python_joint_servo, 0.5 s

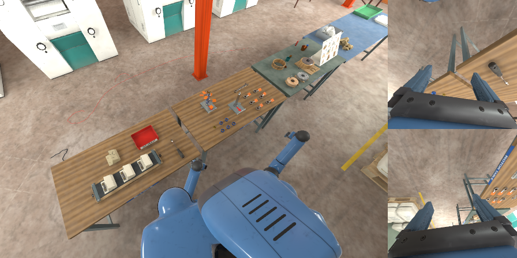R joints 46 36 95 0 -105 0, 503 -654 346, 32 -32 -89, 72 69 1, 94. L joints -25 -8 120 0 -91 0, 423 56 147, 33 -15 -93, 42 91 0, 94. Torso joints 829. Base. Camera 17 151 1446, 50 -5 -87, -8 -100 1
right.servo_j([0.804, 0.636, 1.661, 0.005, -1.829, 0.004])
right.gripper.move(0.094)
left.servo_j([-0.436, -0.137, 2.098, -0.003, -1.584, -0.003])
left.gripper.move(0.094)
torso.move(0.829)
base.move(0.000, 0.000, 0.000)

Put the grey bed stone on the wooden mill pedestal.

right.servo_j([0.804, 0.634, 1.668, 0.005, -1.833, 0.004])
left.servo_j([-0.435, -0.140, 2.102, -0.002, -1.583, -0.004])
base.move(0.065, -0.107, 0.002)
